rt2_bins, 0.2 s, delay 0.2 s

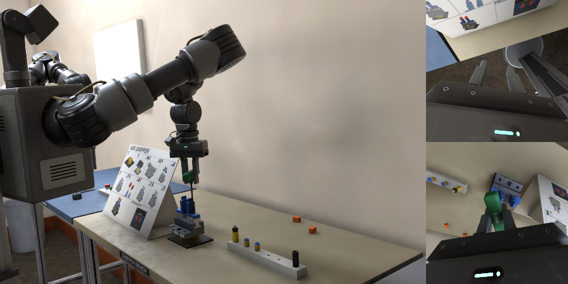R 450 -216 202, 0 0 -100, -33 95 0, 21. L 369 183 227, 0 0 -100, -71 -70 0, 44. Base. Camera -523 -1140 500, 76 64 -14, 64 -77 -7

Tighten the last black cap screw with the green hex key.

0 127 127 128 128 129 43 255 128 128 128 128 128 128 154 128 128 128
